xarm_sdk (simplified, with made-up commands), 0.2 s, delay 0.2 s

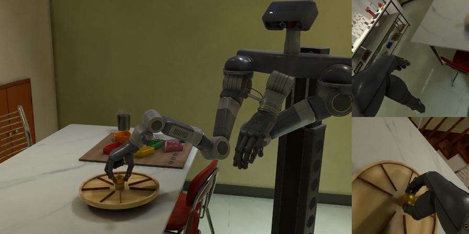R 632 -295 84, 4 -1 -100, 80 -60 4, 24, tips 16 27 124, 24 65 125, 6 67 124, -10 43 56, -22 42 51. L 491 146 244, 0 0 -100, -100 -1 0, 96, tips 15 12 123, 21 -106 124, 4 -106 125, -12 -107 122, -28 -104 102. Base. Camera 1372 729 627, -68 -69 -25, -71 70 1
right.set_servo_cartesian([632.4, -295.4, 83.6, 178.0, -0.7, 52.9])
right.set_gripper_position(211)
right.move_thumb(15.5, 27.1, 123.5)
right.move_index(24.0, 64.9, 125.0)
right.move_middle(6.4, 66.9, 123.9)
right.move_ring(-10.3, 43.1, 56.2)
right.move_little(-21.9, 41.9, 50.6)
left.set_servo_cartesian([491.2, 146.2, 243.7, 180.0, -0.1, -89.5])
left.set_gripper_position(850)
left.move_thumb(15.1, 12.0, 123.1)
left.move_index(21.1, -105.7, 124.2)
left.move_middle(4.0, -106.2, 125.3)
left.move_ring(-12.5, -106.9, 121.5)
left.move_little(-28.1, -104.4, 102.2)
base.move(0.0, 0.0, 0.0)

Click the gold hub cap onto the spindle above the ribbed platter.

right.set_servo_cartesian([627.4, -295.2, 53.9, 179.2, 0.3, 52.9])
right.set_gripper_position(67)
right.move_thumb(18.8, 58.8, 111.0)
right.move_index(21.5, 49.5, 120.1)
right.move_middle(5.1, 51.4, 118.7)
right.move_ring(-10.4, 43.4, 56.1)
right.move_little(-21.5, 41.9, 50.6)
left.set_servo_cartesian([492.8, 145.5, 243.2, 179.9, 0.1, -89.5])
base.move(0.2, 0.0, 0.0)
